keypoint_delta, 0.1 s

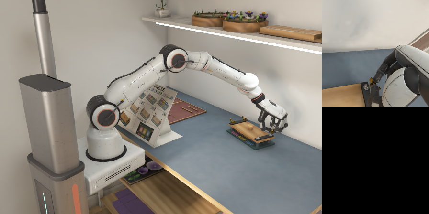R 542 726 1400, 3 100 -1, 97 -3 -23, 0, tips 24 51 155, 26 80 157, 9 64 89, -14 61 79, -31 59 73. Base. Camera 799, 0 38 92, 100 1 0

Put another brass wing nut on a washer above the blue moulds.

R499500505t501509496i501492496m500500500r500500499l501500500 B500500500
